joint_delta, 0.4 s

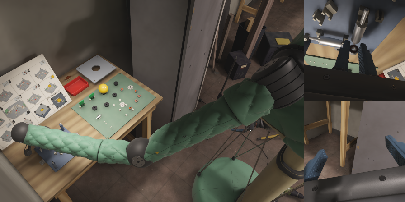R joints -44 21 -20 101 164 -29 -7, 243 -120 693, 80 58 -14, 59 -73 34, 110. L joints 31 39 14 49 51 -106 -115, 736 778 903, 4 -50 -86, 100 8 0, 17. Torso joints 891. Base. Camera -17 894 1983, 44 -45 -78, -69 -72 3

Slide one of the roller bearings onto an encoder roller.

R500500500500500500500500 L501500499496499503498483 B500500500
